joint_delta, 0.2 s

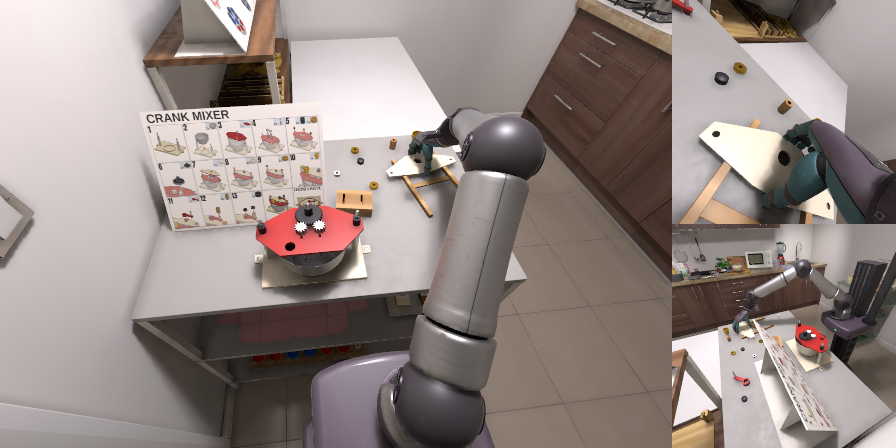R joints 25 54 3 61 31 38 -56, 719 -205 21, 0 0 -100, 98 20 0, 83, tips 15 -1 125, 21 96 126, 4 97 125, -12 97 122, -27 94 107. Torso joints 614. Base. Camera 18 144 633, 62 -7 -78, -11 -99 0

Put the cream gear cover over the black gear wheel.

R492470494524497501515485t500525501i500486501m500493500r500496501l500500500
